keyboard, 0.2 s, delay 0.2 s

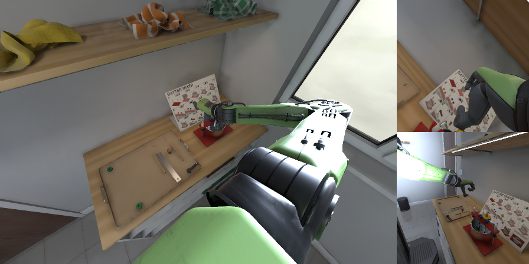R 13 507 516, -15 88 45, -68 -42 60, 26, tips 16 18 106, 16 75 107, 6 44 74, -10 40 66. Base. Head -41 53. Camera 800, 0 80 61, 100 0 0

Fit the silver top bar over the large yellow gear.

> a11 r1 s18 k1 q7 l2 x1
